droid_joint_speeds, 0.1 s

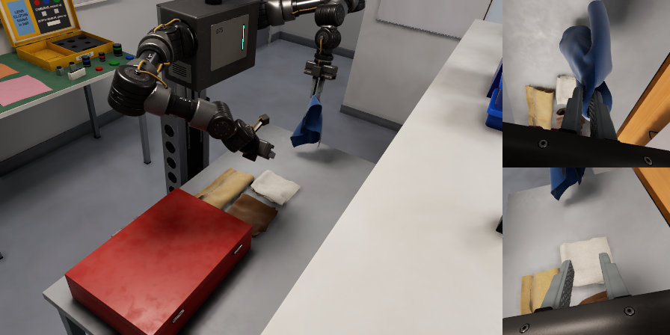R joints 99 59 -119 112 -27 23 56, 479 -219 217, 4 76 -65, 100 1 8, 34. L joints 109 29 -97 122 -70 11 98, 457 121 295, 6 -23 -97, 100 5 5, 11. Torso joints 795. Base. Camera 1027 -1113 941, -45 66 -60, 80 60 7

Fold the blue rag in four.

[-0.43, -0.16, 0.19, -0.19, 0.51, 0.21, 0.08, 0.69, 0.06, 0.09, 0.05, -0.09, -0.01, 0.17, -0.12, 0.95, 0.002, 0.000, 0.000, 0.00]
